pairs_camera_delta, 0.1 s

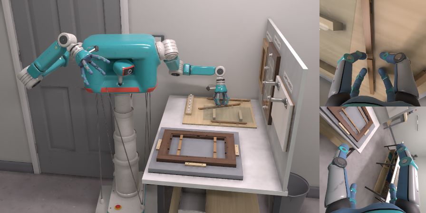R -289 -156 1610, 68 72 -11, -23 6 -97, 126, tips 0 -73 123, 72 0 123, 0 72 123, -72 0 123. L 407 -19 2303, 6 99 15, -83 -4 56, 45, tips 0 30 123, 28 0 123, 0 -29 123, -28 0 123. Base. Camera 1769, -1 -91 -41

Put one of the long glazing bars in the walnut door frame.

R: position x=+0 y=+0 z=+0 ring ring_x=+0 ring_y=+0 ring_z=+0 | L: position x=+4 y=-4 z=-3 rotation rx=+9.0 ry=-1.2 rz=+1.4 grip=+2 thumb thumb_x=+0 thumb_y=+0 thumb_z=+0 index index_x=+2 index_y=+0 index_z=+0 middle middle_x=+0 middle_y=-1 middle_z=+0 ring ring_x=-2 ring_y=+0 ring_z=+0 | base forward=+0 left=+0 turn_left=+0.0
